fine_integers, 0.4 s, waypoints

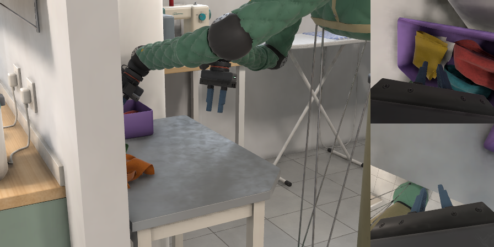R 480 -145 92, 20 19 -96, 71 -71 0, 30. L 806 -264 82, 61 11 -78, -77 -14 -62, 23. Base. Camera 1019 1442 560, -25 -92 -30, -96 27 -2
48015,-14479,9227,-27806,-11564,-3939,2983,80628,-26429,8186,-19705,16512,-5765,2319,0,0,0

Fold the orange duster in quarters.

48010,-14470,9232,-27808,-11566,-3942,2983,80747,-25935,13894,-21213,17323,-4241,2619,-1,-3,-3
